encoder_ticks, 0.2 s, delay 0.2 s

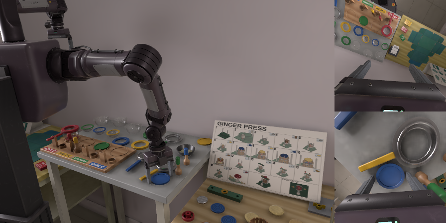R joints 75 114 -129 117 -39 -16 42, 153 -469 15, 0 -1 -100, 67 -74 1, 90. L joints 142 6 -146 62 -85 65 121, 566 184 496, 0 0 -100, 0 100 0, 110. Torso joints 916. Base. Camera -748 -776 636, 91 26 -33, 25 -97 -7
2901,3340,584,3379,1608,1868,2522,90,3669,2120,389,2753,1085,2791,3424,110,916,0,0,2048

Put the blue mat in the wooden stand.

2889,3336,594,3384,1612,1868,2527,66,3669,2116,384,2749,1083,2796,3420,110,915,0,0,2048
